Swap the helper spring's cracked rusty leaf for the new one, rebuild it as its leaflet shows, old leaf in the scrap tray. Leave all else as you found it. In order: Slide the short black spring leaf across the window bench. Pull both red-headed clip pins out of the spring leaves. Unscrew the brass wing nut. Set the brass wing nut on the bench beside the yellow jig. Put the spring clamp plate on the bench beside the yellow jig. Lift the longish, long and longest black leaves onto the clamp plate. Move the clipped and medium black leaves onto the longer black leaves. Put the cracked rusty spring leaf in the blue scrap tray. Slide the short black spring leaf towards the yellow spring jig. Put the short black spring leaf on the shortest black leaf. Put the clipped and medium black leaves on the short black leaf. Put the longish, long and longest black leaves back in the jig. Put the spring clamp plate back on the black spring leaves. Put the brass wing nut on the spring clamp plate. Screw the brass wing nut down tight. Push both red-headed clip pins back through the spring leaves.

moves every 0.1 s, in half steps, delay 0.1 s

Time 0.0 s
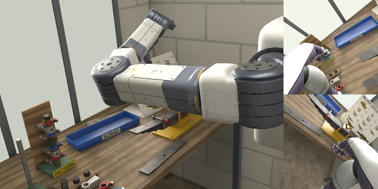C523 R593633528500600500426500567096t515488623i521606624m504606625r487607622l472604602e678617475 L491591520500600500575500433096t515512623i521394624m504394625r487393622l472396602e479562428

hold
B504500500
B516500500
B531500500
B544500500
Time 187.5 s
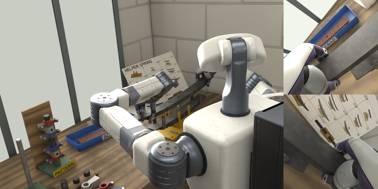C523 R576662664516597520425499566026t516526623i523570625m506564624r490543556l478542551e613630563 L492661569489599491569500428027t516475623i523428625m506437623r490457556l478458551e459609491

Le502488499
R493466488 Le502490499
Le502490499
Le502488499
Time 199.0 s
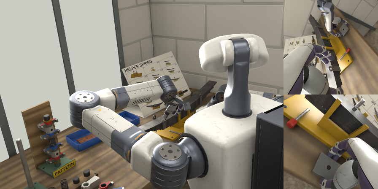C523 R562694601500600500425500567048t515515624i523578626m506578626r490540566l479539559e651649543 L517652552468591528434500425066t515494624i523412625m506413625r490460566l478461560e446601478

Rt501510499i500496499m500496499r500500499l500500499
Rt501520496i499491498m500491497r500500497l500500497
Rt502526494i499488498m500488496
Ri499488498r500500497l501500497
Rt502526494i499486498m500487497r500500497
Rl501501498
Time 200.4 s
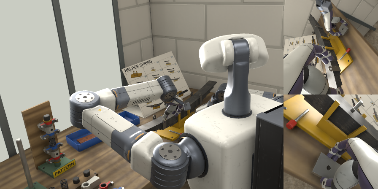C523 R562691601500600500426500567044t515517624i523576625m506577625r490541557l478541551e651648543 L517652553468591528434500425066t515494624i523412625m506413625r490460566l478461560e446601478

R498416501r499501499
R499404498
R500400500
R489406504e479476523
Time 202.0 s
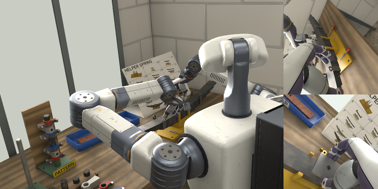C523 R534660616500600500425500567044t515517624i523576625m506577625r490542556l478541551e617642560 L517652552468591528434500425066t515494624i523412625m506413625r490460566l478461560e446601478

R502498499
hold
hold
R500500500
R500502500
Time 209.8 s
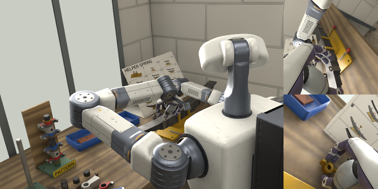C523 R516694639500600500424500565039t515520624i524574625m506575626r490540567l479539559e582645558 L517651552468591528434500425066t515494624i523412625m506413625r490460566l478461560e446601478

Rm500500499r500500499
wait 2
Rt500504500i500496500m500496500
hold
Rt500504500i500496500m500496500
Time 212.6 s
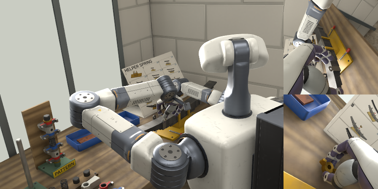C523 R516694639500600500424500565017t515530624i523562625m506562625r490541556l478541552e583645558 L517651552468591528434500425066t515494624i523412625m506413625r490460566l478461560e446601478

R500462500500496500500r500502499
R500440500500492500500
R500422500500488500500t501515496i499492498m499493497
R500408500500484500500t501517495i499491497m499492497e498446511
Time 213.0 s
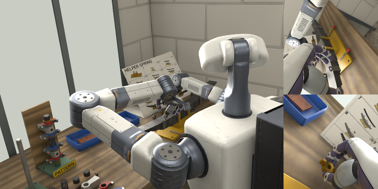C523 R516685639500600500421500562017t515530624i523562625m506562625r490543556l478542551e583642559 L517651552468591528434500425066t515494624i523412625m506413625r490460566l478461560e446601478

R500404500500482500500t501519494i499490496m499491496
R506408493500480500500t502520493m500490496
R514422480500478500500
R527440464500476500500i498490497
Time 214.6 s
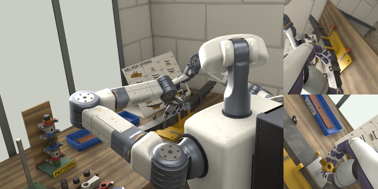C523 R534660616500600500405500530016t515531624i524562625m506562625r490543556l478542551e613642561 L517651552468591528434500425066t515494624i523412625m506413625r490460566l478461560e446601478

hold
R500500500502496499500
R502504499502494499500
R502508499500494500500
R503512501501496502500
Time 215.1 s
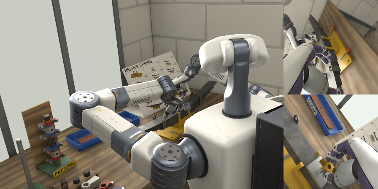C523 R534661616500600500404500527016t515531624i524562625m506562625r490543556l478542551e613643561 L517651552468591528434500425066t515494624i523412625m506413625r490460566l478461560e446601478

R500512500501496502500
R500510500
R500510500
R500512500
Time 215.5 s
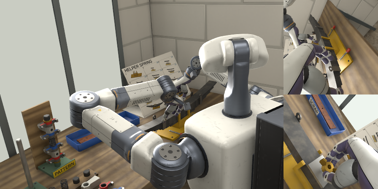C523 R534663616499600501403499526016t515531624i524562625m506562625r490543556l478542551e613644560 L517651552468591528434500425066t515494624i523412625m506413625r490460566l478461560e446601478

R500512500
R500510500
R500508500
hold
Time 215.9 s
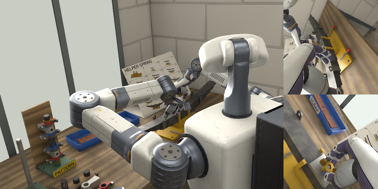C523 R534665616499600501403499526016t515531624i524562625m506562625r490543556l478542551e614645560 L517651552468591528434500425066t515494624i523412625m506413625r490460566l478461560e446601478

hold
Rt501513496i499492498m500493497
Rt500504499i500498499m500498499
Rt500499500i500501500m500501500
Rt500497500i500504500m500503500
R500504500t500495500i500506500m500506500
Rt500489500i500511500m500513500r500499502l500500503
Rt500492500i500508500m500510500r500498506l501498505
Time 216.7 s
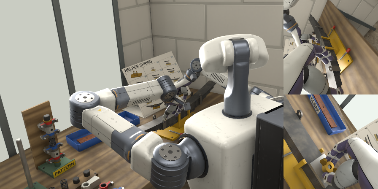C523 R534666617499600501403499526024t515527624i524566625m506565625r490543556l478542551e614645560 L517651552468591528434500425066t515494624i523412625m506413625r490460566l478461560e446601478

Rm500505500r500498504l501497505
Rr500499506l501498504
Rr500499505l500500503
Rl500500502
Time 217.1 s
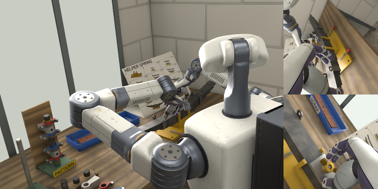C523 R534666616499600501403499526040t515519624i524574625m506575625r490541561l479539556e614645560 L517651552468591528434500425066t515494624i523412625m506413625r490460566l478461560e446601478

Rr500500502l500500502
Rr500500501
R500496500
R500490500
R502482499
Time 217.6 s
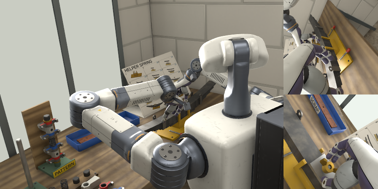C523 R534665617499600501403499526040t515519624i524574625m506574625r490540566l478539559e614645560 L517651552468591528434500425066t515494624i523412625m506413625r490460566l478461560e446601478

R504476499501506502500
R507476497502516506500
R512478498502524510500
R518482495502534516500
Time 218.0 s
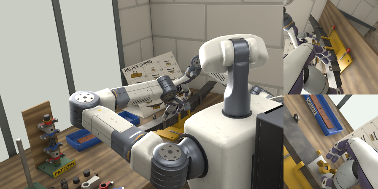C523 R535660616497600502406496533040t515519624i524574625m506574625r490540566l478539559e617644560 L517651552468591528434500425066t515494624i523412625m506413625r490460566l478461560e446601478

R521482494503540518500
R521486494503540518500
R518486495504538516500
R513492495502528512500
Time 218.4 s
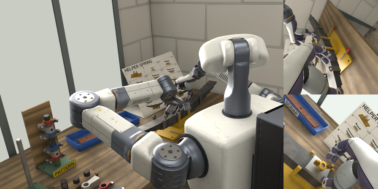C523 R539657615485599506419484557040t515519624i524574625m506574625r490540566l478539559e627648556 L517651552468591528434500425066t515494624i523412625m506413625r490460566l478461560e446601478

R507494497501518508500
R504498499
hold
R500500500500500500500
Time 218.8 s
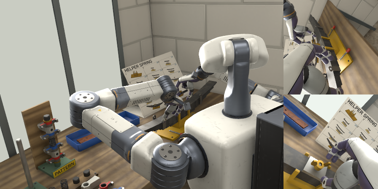C523 R540656615481598509427480566040t515519624i524574625m506574625r490540566l478539559e630648555 L517651552468591528434500425066t515494624i523412625m506413625r490460566l478461560e446601478

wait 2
Rt506503501i500505500m500501501
Rt530517498i501523499m500512502r500499508l500500501
Rt549538485i502545491m500544500r498512538l499501519
Rt545556468i502552480m499562488r494557553l491525542
Rt517563456i501541476m498559475r493599524l482570533
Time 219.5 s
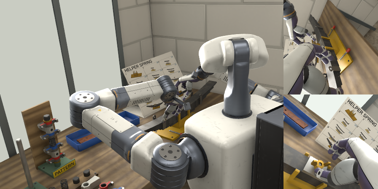C523 R540656615481598509427480566048t557544617i526610621m507605628r489543593l478538572e630648555 L517651552468591528434500425066t515494624i523412625m506413625r490460566l478461560e446601478

Rt488551462i500523482m498534478r495588492l483577507
Rt486527479i500509492m499509493r499538485l487549487
Rt493507495i498497503m499497503r500509493l496516489
Rt499492507i493475520m499472517r500489507l497503496
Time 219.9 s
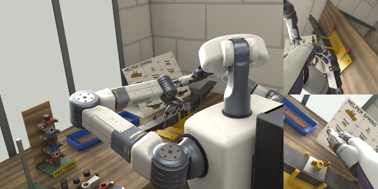C523 R540656615481598509427480566027t559602574i526641600m505649607r483637605l459616592e630648555 L517651552468591528434500425066t515494624i523412625m506413625r490460566l478461560e446601478

Rt494478513i491443528m499428513r502450515l503478511
Rt483465512i493421519m501406477r506412492l513437506
Rt471457501i498435505m503430451r506422459l518427479
Rt473464494r502458449l513450461
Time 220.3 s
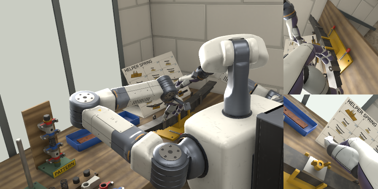C523 R540656615481598509427480566000t546575588i516571629m505557606r489562610l468570602e630648555 L517651552468591528434500425066t515494624i523412625m506413625r490460566l478461560e446601478

Ri501487497l508484468
Rt491492496m500499495r501499490l503498487
Rt497498498i500498500r501500497l501500494
R500512500t498498499i500498499l500500496
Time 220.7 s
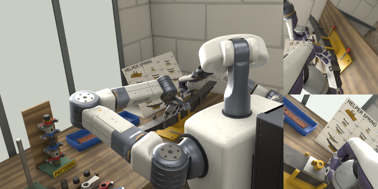C523 R540656615481598509427480566000t523546581i517550625m506544575r490540568l477538563e630648555 L517651552468591528434500425066t515494624i523412625m506413625r490460566l478461560e446601478

R501526502
R501536502r500500499
R501536502t499500499
R500530500
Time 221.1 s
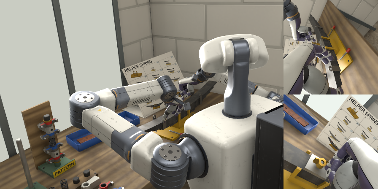C523 R540661615481598509427480566000t522544581i518546624m506544574r490540566l477538560e631651554 L517651552468591528434500425066t515494624i523412625m506413625r490460566l478461560e446601478

R499520498i500502501
R493510488i500502501
R481504473
R468500474
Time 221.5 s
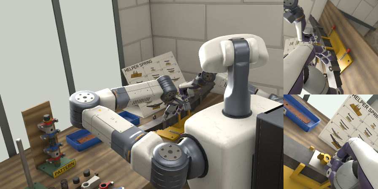C523 R540665614481598509427480566000t521544580i518547624m506544574r490540566l477538560e631652553 L517651552468591528434500425066t515494624i523412625m506413625r490460566l478461560e446601478

R454500486
R454500509
R457502527i499502501
R474502542i499503501
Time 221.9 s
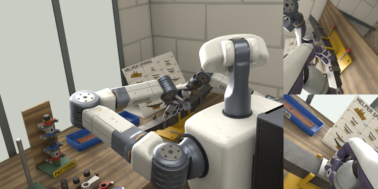C523 R531665612481598509427480566000t521544580i518545624m506544574r490540566l477538560e623653555 L518651552468590528434500425066t515494624i523412625m506413625r490460566l478461560e446601478

R494500550
R518500547
R538500537i499504501
R550500517e536490494
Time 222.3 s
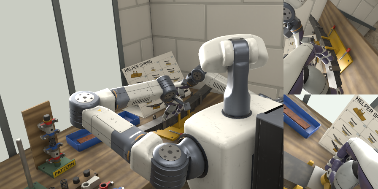C523 R530665621481598509427480565000t521544580i517547624m506544574r490540566l477538560e620652556 L517651552468591528434500425066t515494624i523412625m506413625r490460566l478461560e446601478

R552500497
R544502476i499503501
R529502459
R508500450i500501500
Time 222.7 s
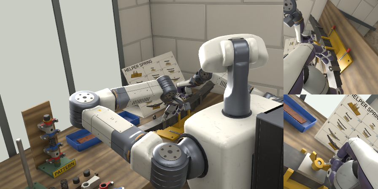C523 R540665620481598509427480566000t521544580i517551626m506544574r490540566l477538560e630651554 L517651552468591528434500425066t515494624i523412625m506413625r490460566l478461560e446601478

R487500449
R468502461i500499500
R450502476i500497499
R445500498
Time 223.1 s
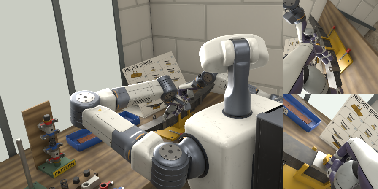C523 R537665611481598509428480566000t521544580i517551625m506544574r490540566l477538560e630653553 L518651552468591528434500425066t515494624i523412625m506413625r490460566l478461560e446601478

R450500520i500498499
R468500538i500499500
R487500550
R511502549i500499500
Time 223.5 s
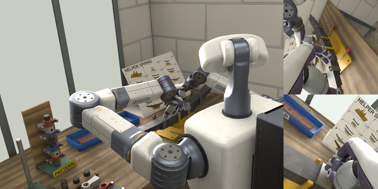C523 R529665616481598509427480566000t521544580i518545623m506544574r490540566l477538560e621652556 L517651552468591528434500425066t515494624i523412625m506413625r490460566l478461560e446601478

R529502540i499503501
R545500523i499504501
R553500505i499504501
R547500484
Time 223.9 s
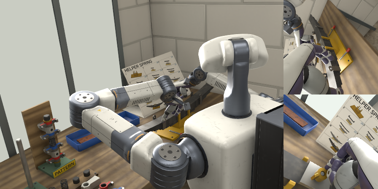C523 R533665622481598509427480565000t521544580i517547624m506544574r490540566l477538560e622651556 L517651552468591528434501425066t515494624i523412625m506413625r490460566l478461560e446601478

R537502462i499503501
R515500451
R495500448
R473500457i500498499
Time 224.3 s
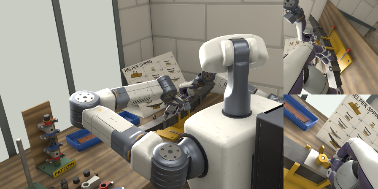C523 R540665615481598509427480566000t521544580i516552626m506544574r490540566l477538560e632652553 L518651552468591528434500425066t515494624i523412625m506413625r490460566l478461560e446601478

R456500470
R447500491
R447500512i499503501
R462502534i499504501
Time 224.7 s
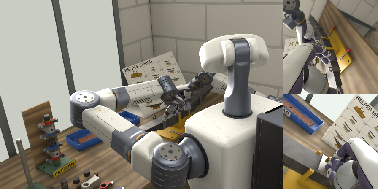C523 R533665611481598509427480566000t521544580i517547624m506544574r490540566l477538560e625653554 L518651552468590528434500425066t515494624i523412625m506413625r490460566l478461560e446601478

R480502548i499503501
R502500551
R522500545i499503501
R541500529
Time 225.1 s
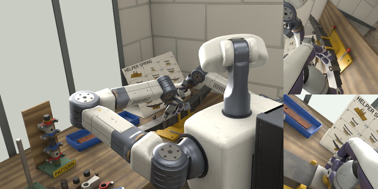C523 R529665620481598509427480565000t521544580i517549625m506544574r490540566l477538560e620652556 L517651552468591528434500425066t515494624i523412625m506413625r490460566l478461560e446601478

R551500510e542492492
R549500487i500501500
R540502470i500499499
R522502457i501496499
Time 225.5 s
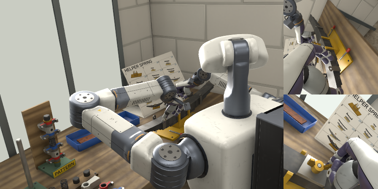C523 R539665621481598509427480566000t521544580i516554626m506544574r490540566l477538560e629651554 L517651552468591528434500425066t515494624i523412625m506413625r490460566l478461560e446601478

R502500450i501492498
R480500454i501490497
R460500464i502490497
R449500484i502491497
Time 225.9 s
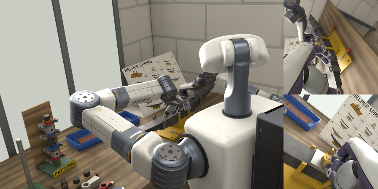C523 R539666612481598510428480566000t521544580i517549624m506544574r490540566l477538560e631653553 L518651552468591528434500425066t515494624i523412625m506413625r490460566l478461560e446601478

R446500504i502491496
R456502526i501494497
R471502541
R494500550i500501501
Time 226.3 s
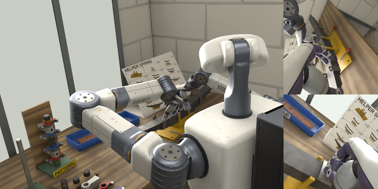C523 R529666614481598509427480566000t521544580i519536619m506544574r490540566l477538560e622653556 L517651552468591528434500425066t515494624i523412625m506413625r490460566l478461560e446601478

R517500549
R535502536i500502501
R551502521t500501500
R555502498i499499499
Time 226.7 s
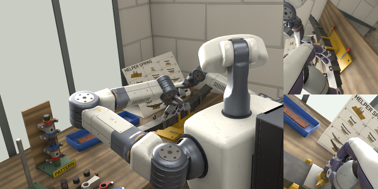C523 R532666622481598509427480565000t521544580i519542622m506544574r490540566l477538560e622652556 L517651552468591528434501425066t515494624i523412625m506413625r490460566l478461560e446601478

R549500477i499499499
R530500461i499499499
R503500454
R490500463
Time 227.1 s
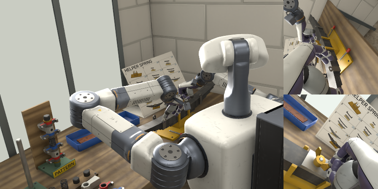C523 R540666619481598509427480566000t521544580i518545623m506544574r490540566l477538560e630652553 L518651552468591528434500425066t515494624i523412625m506413625r490460566l478461560e446601478

R492500479i499498499
hold
Ri500497499
hold
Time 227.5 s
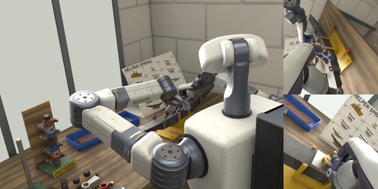C523 R539666614481598509427480566000t521544580i518545623m506544574r490540566l477538560e631653553 L517651552468591528434500425066t515494624i523412625m506413625r490460566l478461560e446601478

Ri500496498
R494500496i501495498
R493500492
R489500489
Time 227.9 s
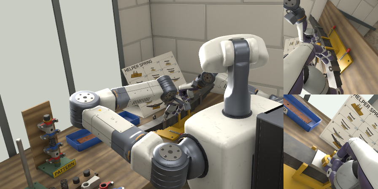C523 R539666613481598509427480566000t521544580i519541621m506544574r490540566l477538560e631653553 L517651552468591528434500425066t515494624i523412625m506413625r490460566l478461560e446601478

R488500492i500498499
R486500492
R487500494i499500500
R487500494
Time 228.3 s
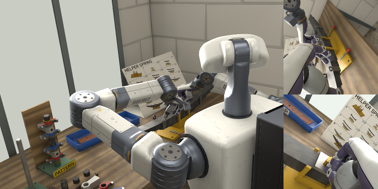C523 R537666612481598509427480566000t521544580i519539621m506544574r490540566l477538560e630653553 L517651552468591528434500425066t515494624i523412625m506413625r490460566l478461560e446601478

R486500497i499501500
R487500499i499501500
R486500501i499502501
R486500501
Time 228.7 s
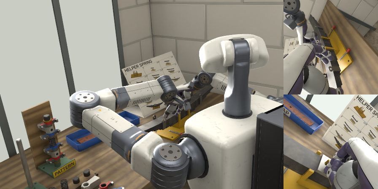C523 R535666611481598509427480566000t521544580i519538620m506544574r490540566l477538560e628653553 L518651552468591528434500425066t515494624i523412625m506413625r490460566l478461560e446601478

R486500503i499503501
R487500505i499503501
R485502506
R486502508i498507503
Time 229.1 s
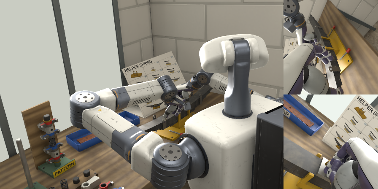C523 R533666612481598509427480566000t521544580i519537619m506544574r490540566l477538560e626654554 L518651552468590528434500425066t515494624i523412625m506413625r490460566l478461560e446601478

R486502508
R485502510
R484502513i497510505
R498502501
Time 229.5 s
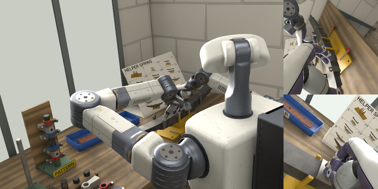C523 R531666613481598509427480566000t521544580i520533617m506544574r490540566l477538560e624654555 L518651552468590529434500425066t515494624i523412625m506413625r490460566l478461560e446601478

hold
Ri497511505
Ri497511505
Ri497512505
Ri496512505
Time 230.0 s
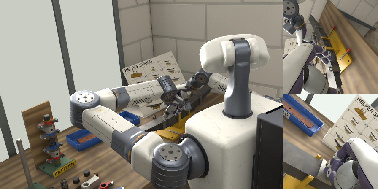C523 R532666612481598509427480565000t521544580i519537619m506544574r490540566l477538560e625654554 L518651552468590529434500425066t515494624i523412625m506413625r490460566l478461560e446601478

R497502503i496512505
R503502501
R510500498i496512505
R518492495
R521476494
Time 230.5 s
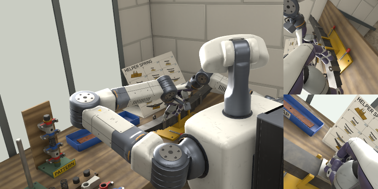C523 R533666612481598509427480565000t521544580i518542622m506544574r490540566l477538560e626654554 L517651552468591528434500425066t515494624i523412625m506413625r490460566l478461560e446601478

R517456493i498504501
R509444496i499500500
R504450499i500499500
R500468500i500498500
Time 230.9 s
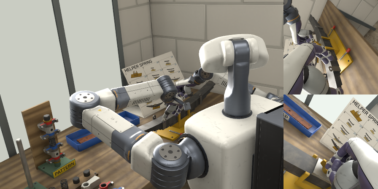C523 R536656611481598509427480566000t521544580i517550625m506544574r490540566l477538560e628650555 L517651552468591528434500425066t515494624i523412625m506413625r490460566l478461560e446601478

hold
hold
R500500500
hold
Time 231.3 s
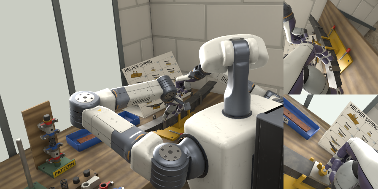C523 R536653611481598509427480566000t521544580i517548625m506544574r490540566l477538560e627649556 L517651552468591528434500425066t515494624i523412625m506413625r490460566l478461560e446601478

hold
Lt500501500i500499500m500502500
Lt500506501i498494501m499516494
Lt500512500i495487500m499534478
Lt500515499i493486499m500536461
Lt500512498i494490498m501525462
